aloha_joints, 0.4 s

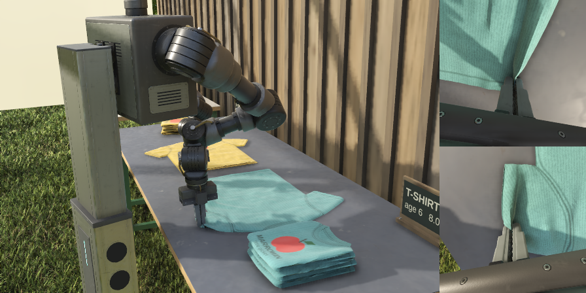R joints 60 -11 -140 124 -75 -49 -23, 159 -110 14, 4 -2 -100, 97 -24 4, 3. L joints 67 29 -120 115 -57 -38 65, 331 208 14, 5 -2 -100, -97 25 -5, 4. Torso joints 867. Base. Camera -521 -1296 673, 52 81 -29, 84 -55 -3
[1.163, 0.514, -2.100, 2.005, -0.989, -0.666, 1.141, 0.03, 1.045, -0.186, -2.445, 2.173, -1.301, -0.856, -0.400, 0.03, 0.867, 0.000, 0.000, 0.000]

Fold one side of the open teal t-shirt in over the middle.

[1.165, 0.513, -2.099, 1.998, -0.992, -0.652, 1.138, 0.00, 1.054, -0.176, -2.437, 2.178, -1.294, -0.850, -0.413, 0.04, 0.867, 0.000, 0.000, 0.001]
